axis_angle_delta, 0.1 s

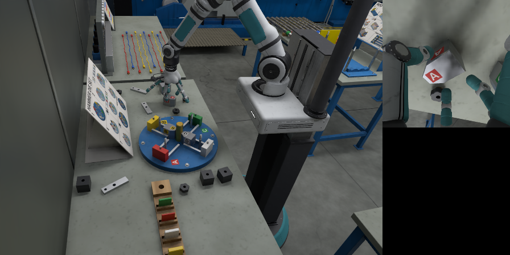R 452 -285 57, 0 0 -100, -50 -86 0, 67, tips 0 -41 147, 113 -37 129, 24 34 147, -24 34 147, -113 -37 129. Base. Camera 602 956 835, -17 -76 -62, -98 16 8

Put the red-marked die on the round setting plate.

position: 0.0 0.0 -0.9; rotation: -0.55 -0.80 0.25 0.1; thumb: 0.0 0.0 0.0; index: 0.0 0.0 0.0; middle: 0.0 0.0 0.0; ring: 0.0 0.0 0.0; little: 0.1 0.0 0.0
base: 0.0 0.0 0.0
